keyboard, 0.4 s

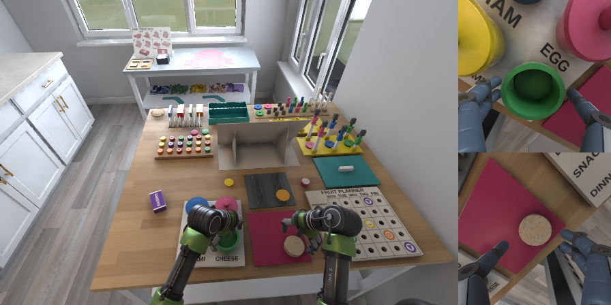R 241 747 312, 0 100 0, 76 0 -65, 82, tips 0 -50 145, 12 49 146, -12 49 146. L -9 774 333, 0 100 4, 81 -2 59, 104, tips 0 61 145, 12 -60 146, -12 -60 146. Base. Camera 1691, 0 71 70, 100 0 0

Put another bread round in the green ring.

R> d3 f34 w1 L> a12 r40 w1 q1 x2 thumb 0 -1 0 middle 0 2 0
